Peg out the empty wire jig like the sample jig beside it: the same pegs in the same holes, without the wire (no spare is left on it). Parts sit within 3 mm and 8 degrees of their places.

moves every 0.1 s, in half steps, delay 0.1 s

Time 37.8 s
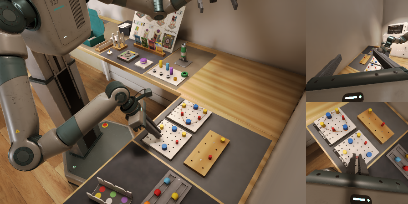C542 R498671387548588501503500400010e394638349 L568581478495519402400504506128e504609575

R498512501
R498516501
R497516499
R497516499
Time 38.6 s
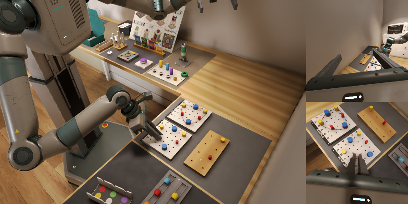C542 R499675387549587501503500400010e392639350 L568581478495519402400504506128e504609575

R497504499500500500525
hold
hold
hold
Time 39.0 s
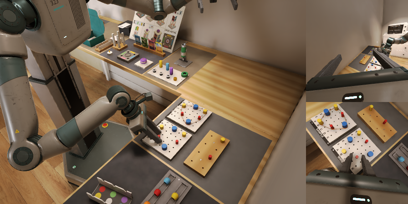C542 R498676386548587501503500400035e392639350 L568581478495519402400504506128e504609575

R498486501
R498468501
R498444501
R496424500
R486408498
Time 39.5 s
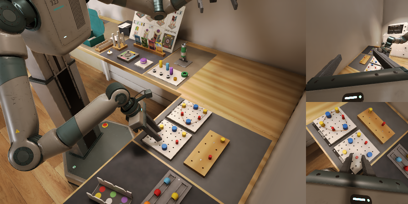C542 R498671387549587501503500400035e393638349 L568581478495519402400504506128e504609575

R474398498
R463400499
R457408500
R459424499e513460464
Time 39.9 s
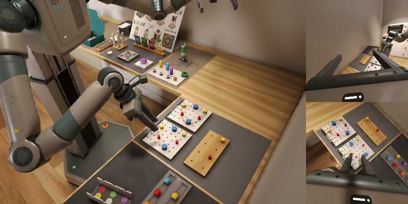C542 R495654387549587501503500400035e398634345 L568581478495519402400504506128e504609575

R466444500e510458463
R477464499
R488482499
hold
